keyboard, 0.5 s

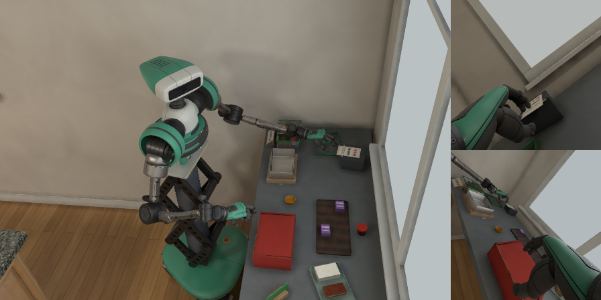R -58 1421 1245, 31 94 15, 84 -34 42, 69, tips 15 5 124, 24 89 125, 6 89 125, -10 40 66, -22 39 59. L 410 1520 1785, 67 70 -25, -66 71 25, 30, tips 15 -24 125, 23 -69 126, 6 -69 125, -10 -41 66, -21 -39 59. Base. Camera 1607, -6 64 77, 100 10 0

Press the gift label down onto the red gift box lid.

L> d35 f7 s11 x6 thumb 0 -4 0 index 0 4 0 middle 0 3 0
